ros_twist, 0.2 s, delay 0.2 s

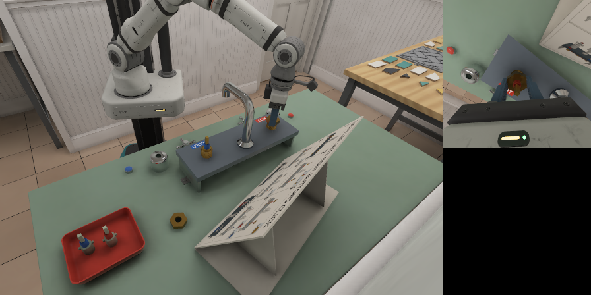R 467 504 931, 0 0 -100, 92 -40 0, 39. Camera 1096 201 1414, -72 15 -68, 16 99 5

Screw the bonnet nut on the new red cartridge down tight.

twist: {linear: {x: 0.000, y: 0.000, z: 0.000}, angular: {x: 0.00, y: 0.00, z: 0.00}}
gripper: {position: 0.051}
